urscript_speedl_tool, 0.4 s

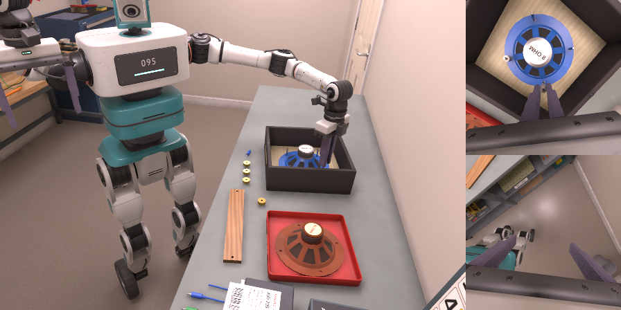R -438 356 700, 0 100 0, -82 0 -58, 128. L 330 638 930, 0 100 0, 74 0 67, 15. Base. Camera 717, 1 55 83, 100 -2 0

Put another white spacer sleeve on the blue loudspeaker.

speedl(in_tool([0.000, 0.000, 0.000, 0.00, 0.00, 0.00]), a=5) # right
rq_move(0) # right
speedl(in_tool([-0.001, 0.001, 0.021, 0.00, 0.00, 0.00]), a=5) # left
rq_move(231) # left
set_base([0.000, 0.000, 0.000])
